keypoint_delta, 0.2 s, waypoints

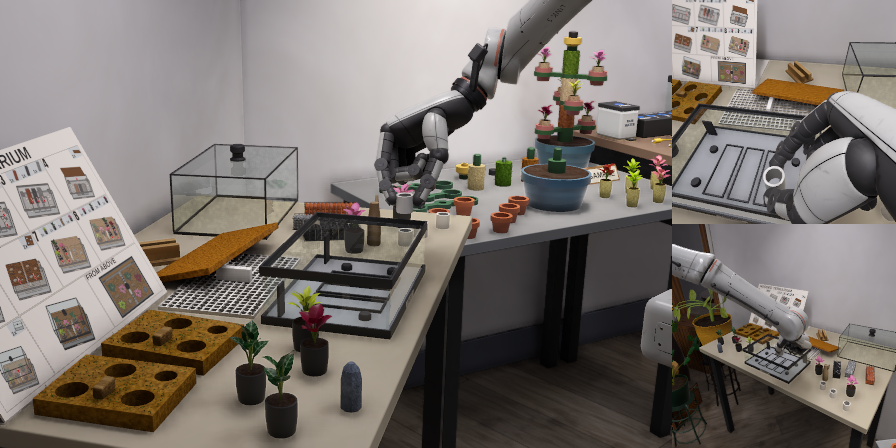R 115 377 1365, -13 83 -55, -93 9 36, 3, tips 21 45 177, 32 87 179, 8 52 100, -13 48 93, -28 48 86. Base. Camera 526, 0 30 95, 100 0 0

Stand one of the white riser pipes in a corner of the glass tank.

R473502467518498500525498490t501504499i500496499m500500500r499500501l501500500
